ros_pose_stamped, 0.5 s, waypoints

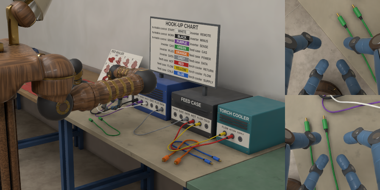R 691 387 120, 17 58 -80, 51 -75 -43, 47, tips 0 -42 178, 42 0 179, 0 25 179, -25 0 179. L 539 432 136, 31 39 -87, 94 3 35, 47, tips 0 42 179, 42 0 179, 0 -25 179, -25 0 179. Base. Camera -532 -1619 821, 57 78 -26, 81 -59 1
right_pose: {position: {x: 0.6911, y: 0.3868, z: 0.1203}, orientation: {x: -0.920, y: -0.228, z: -0.162, w: 0.274}}
right_gripper: {position: 0.0475}
right_thumb: {thumb_x: 0.0000, thumb_y: -0.0423, thumb_z: 0.1784}
right_index: {index_x: 0.0418, index_y: 0.0002, index_z: 0.1790}
right_middle: {middle_x: 0.0002, middle_y: 0.0248, middle_z: 0.1787}
right_ring: {ring_x: -0.0246, ring_y: -0.0004, ring_z: 0.1786}
left_pose: {position: {x: 0.5387, y: 0.4319, z: 0.1355}, orientation: {x: -0.646, y: -0.719, z: -0.256, w: 0.014}}
left_gripper: {position: 0.0469}
left_thumb: {thumb_x: 0.0000, thumb_y: 0.0420, thumb_z: 0.1793}
left_index: {index_x: 0.0420, index_y: 0.0000, index_z: 0.1787}
left_middle: {middle_x: 0.0004, middle_y: -0.0245, middle_z: 0.1789}
left_ring: {ring_x: -0.0249, ring_y: -0.0001, ring_z: 0.1789}
base: {forward: 0.0000, left: 0.0000, turn_left: 0.000}

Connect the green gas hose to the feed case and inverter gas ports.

right_pose: {position: {x: 0.6889, y: 0.4446, z: 0.0929}, orientation: {x: -0.901, y: -0.294, z: -0.146, w: 0.282}}
right_gripper: {position: 0.0474}
right_thumb: {thumb_x: 0.0000, thumb_y: -0.0424, thumb_z: 0.1784}
right_index: {index_x: 0.0414, index_y: 0.0002, index_z: 0.1787}
right_middle: {middle_x: 0.0002, middle_y: 0.0248, middle_z: 0.1785}
right_ring: {ring_x: -0.0247, ring_y: -0.0002, ring_z: 0.1779}
left_pose: {position: {x: 0.5210, y: 0.4707, z: 0.1264}, orientation: {x: -0.606, y: -0.757, z: -0.241, w: 0.029}}
left_gripper: {position: 0.0470}
left_index: {index_x: 0.0421, index_y: 0.0000, index_z: 0.1786}
left_middle: {middle_x: 0.0000, middle_y: -0.0242, middle_z: 0.1785}
left_ring: {ring_x: -0.0248, ring_y: -0.0002, ring_z: 0.1789}
base: {forward: -0.0001, left: -0.0002, turn_left: 0.000}
